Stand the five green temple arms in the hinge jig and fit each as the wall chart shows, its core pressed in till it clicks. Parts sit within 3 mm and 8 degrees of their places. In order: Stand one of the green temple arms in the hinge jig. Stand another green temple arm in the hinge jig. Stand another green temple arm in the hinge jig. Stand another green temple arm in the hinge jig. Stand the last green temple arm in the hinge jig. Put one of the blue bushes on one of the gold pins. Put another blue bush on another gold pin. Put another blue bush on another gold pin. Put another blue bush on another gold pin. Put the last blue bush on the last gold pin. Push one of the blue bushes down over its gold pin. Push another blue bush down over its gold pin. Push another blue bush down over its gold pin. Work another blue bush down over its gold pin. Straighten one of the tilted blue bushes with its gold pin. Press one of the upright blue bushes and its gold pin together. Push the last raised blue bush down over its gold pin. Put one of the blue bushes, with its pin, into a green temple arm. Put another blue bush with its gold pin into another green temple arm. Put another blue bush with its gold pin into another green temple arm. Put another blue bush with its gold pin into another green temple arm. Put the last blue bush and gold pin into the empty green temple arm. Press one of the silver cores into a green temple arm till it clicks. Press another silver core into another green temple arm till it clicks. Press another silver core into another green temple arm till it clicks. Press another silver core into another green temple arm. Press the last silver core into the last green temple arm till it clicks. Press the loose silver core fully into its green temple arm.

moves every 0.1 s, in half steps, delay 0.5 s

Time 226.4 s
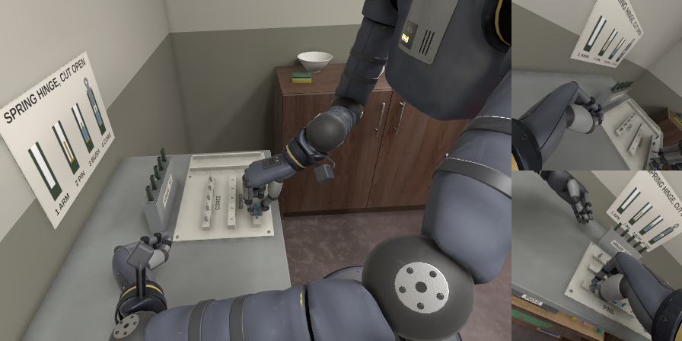C536 R497617377483599499402483495000t515541624i516554626m507545563r490543556l478542551e558596452 L455608349530534589595500468000t514461623i522452625m504451625r488449622l472447610e537567296

hold
R500502500
R500500500t502510496i502489496
Rt501504499i501496499
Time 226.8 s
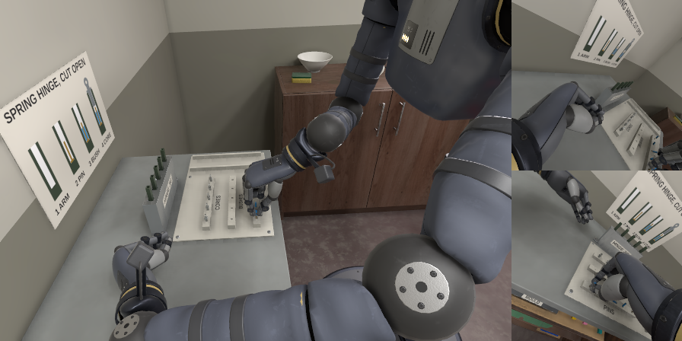C536 R497617377483598499402483495000t515541624i516554626m507545563r490543556l478542551e558596452 L455608349530534589595500468000t514461623i522452625m504451625r488449622l472447610e537567296

Rt500499500i500501500
Rt500498500i500502500
Rt500497500i499503500
Rt500496500i499504500
Rt500495500i499504500m500499505r500498503l501499504
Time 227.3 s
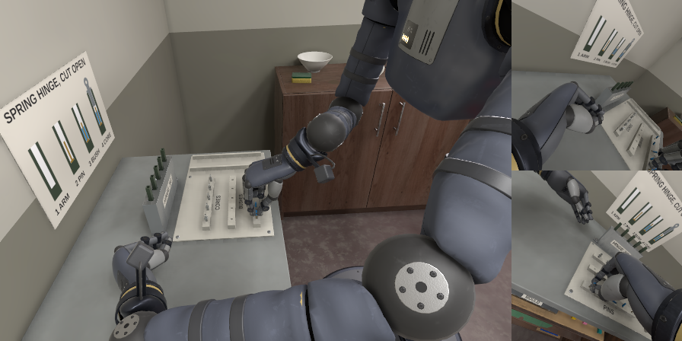C536 R497616377483599499402483495000t515541624i516555626m507545563r490543556l478542551e558596452 L455608349530534589595500468000t514461623i522452625m504451625r488449622l472447610e537567296

Rm500499504r500497504l500499503
Ri500501500m500499508r500500505l501498506
Rr500500503l500500503
Rm499501504l500500503
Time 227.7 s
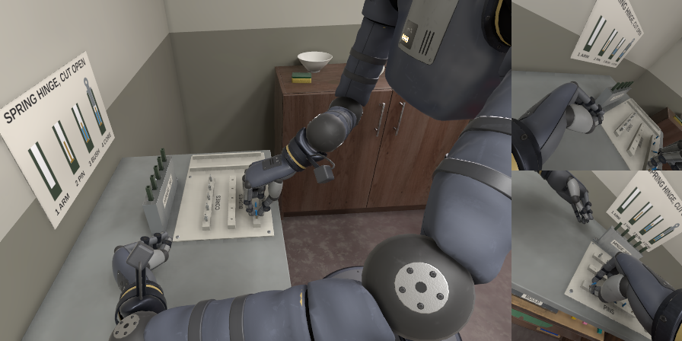C536 R497617377483599499402483495000t514537624i516559626m507545563r490543556l478542551e558596452 L455608349530534589595500468000t514461623i522452625m504451625r488449622l472447610e537567296

Rm499500502r500500502l500500502
R500498500m500500502r500500502
R500494500m500500502r500500502
R500488502r500500502l501500501
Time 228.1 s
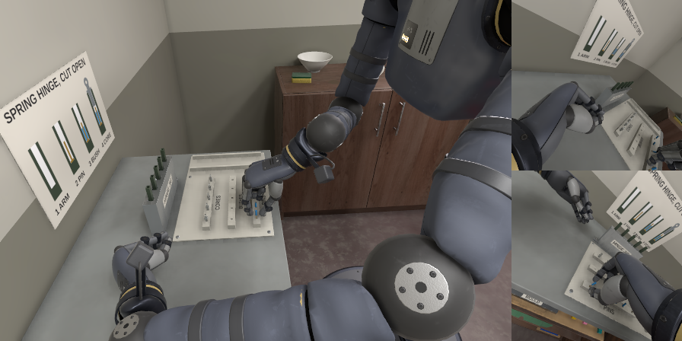C536 R497617377483599499402483495003t514534624i516561626m507543571r490541561l478540556e558596452 L455608349530534589595500468000t514461623i522452625m504451625r488449622l472447610e537567296

R500480504
R499474512
R498478534r500499501l500499501e494498528
R495486556e497498552
